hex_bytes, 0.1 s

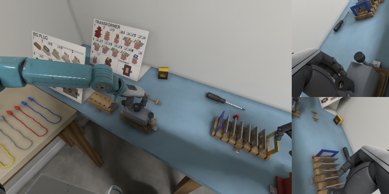R 413 384 157, 0 100 1, -26 -1 97, 18, tips 15 24 124, 15 70 125, 7 43 74. L -40 468 362, -1 100 -1, -86 -1 -50, 30, tips 16 -25 124, 24 -69 125, 6 -70 125. Base. Head 15 48. Camera 576, 0 74 67, 100 0 0

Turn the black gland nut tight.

800800800800800800CF38008008008008008008008008007FC7FC8017FE7FB98AD70800800800800800800800800800800800800800800
